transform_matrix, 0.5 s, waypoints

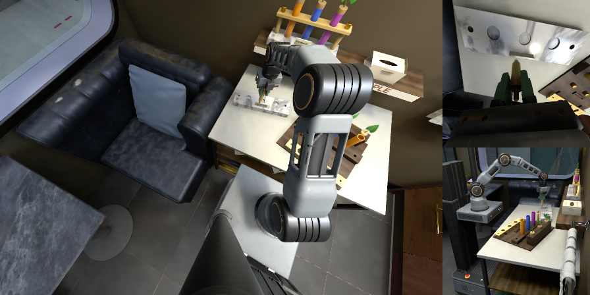R 533 253 144, 0 0 -100, 53 -85 0, 18. Base. Camera -10 193 701, 33 17 -93, 47 -88 0
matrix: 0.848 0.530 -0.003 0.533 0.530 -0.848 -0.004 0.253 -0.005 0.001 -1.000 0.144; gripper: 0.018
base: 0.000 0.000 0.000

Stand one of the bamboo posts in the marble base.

matrix: 0.960 0.281 0.000 0.552 0.281 -0.960 -0.004 0.365 -0.001 0.004 -1.000 0.123; gripper: 0.013
